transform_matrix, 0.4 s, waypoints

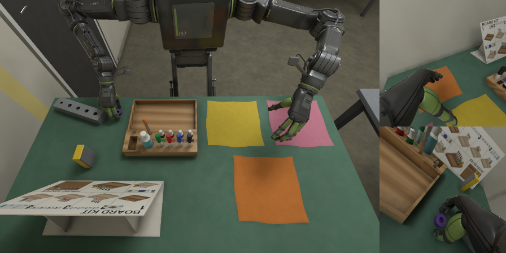R 308 -384 18, 3 0 -100, 100 -3 3, 46, tips 15 17 124, 24 78 125, 7 77 125, -10 40 66, -21 39 60. L 522 256 204, -5 -46 -89, -99 11 0, 96, tips 15 12 123, 21 -106 124, 4 -106 125, -13 -107 122, -28 -104 102. Base. Camera 858 -33 760, -51 0 -86, 4 100 -2
right matrix: 0.028 0.999 0.026 0.308 1.000 -0.028 -0.002 -0.384 -0.001 0.026 -1.000 0.018; gripper: 0.046; thumb: 0.015 0.017 0.124; index: 0.024 0.078 0.125; middle: 0.007 0.077 0.125; ring: -0.010 0.040 0.066; little: -0.021 0.039 0.060
left matrix: -0.103 -0.993 -0.050 0.522 -0.882 0.115 -0.458 0.256 0.461 -0.003 -0.888 0.204; gripper: 0.096; thumb: 0.015 0.012 0.123; index: 0.021 -0.106 0.124; middle: 0.004 -0.106 0.125; ring: -0.013 -0.107 0.122; little: -0.028 -0.104 0.102
base: 0.000 0.000 0.000

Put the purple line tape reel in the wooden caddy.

right matrix: 0.028 0.999 0.026 0.308 1.000 -0.028 -0.002 -0.383 -0.001 0.026 -1.000 0.018; gripper: 0.031; thumb: 0.015 0.024 0.124; index: 0.024 0.068 0.125; middle: 0.007 0.070 0.125; ring: -0.010 0.040 0.067; little: -0.021 0.038 0.060
left matrix: -0.103 -0.993 -0.051 0.522 -0.881 0.115 -0.458 0.256 0.461 -0.003 -0.887 0.204
